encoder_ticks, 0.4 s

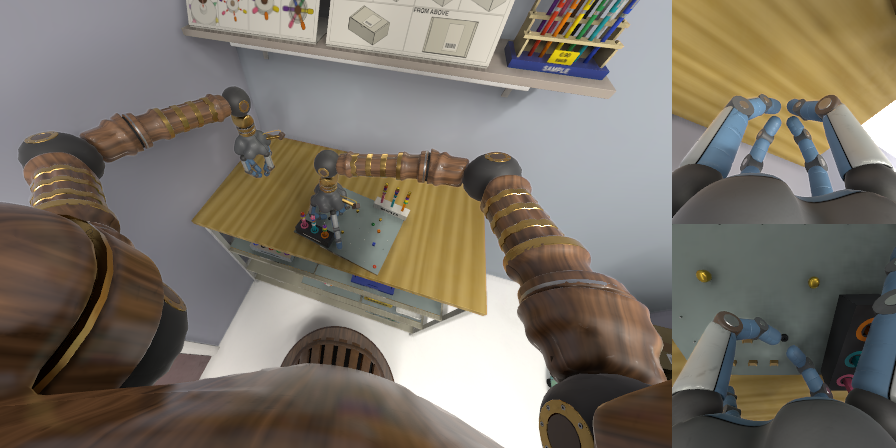R joints 7 77 -103 88 77 -77 -33, 606 141 867, 0 0 -100, -45 90 0, 19, tips 0 -19 163, 146 0 158, 0 19 163, -146 0 157. L joints 61 84 -98 89 84 -81 101, 715 444 961, 0 0 -100, -32 -95 0, 19, tips 0 20 179, 20 0 179, 0 -19 179, -19 0 179. Torso joints 388. Base. Camera 107 17 1619, 53 10 -84, 19 -98 0
2130,2924,876,3048,2921,1177,1675,19,0,-19,163,146,0,158,0,19,163,-146,0,157,2737,3004,928,3064,3004,1122,3199,19,0,20,179,20,0,179,0,-19,179,-19,0,179,388,0,0,2048

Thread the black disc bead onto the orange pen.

2128,2912,873,3038,2914,1185,1670,8,0,-14,163,145,0,158,0,13,163,-145,0,157,2738,3004,928,3064,3004,1122,3199,19,0,20,179,20,0,179,0,-19,179,-20,0,179,388,0,0,2048
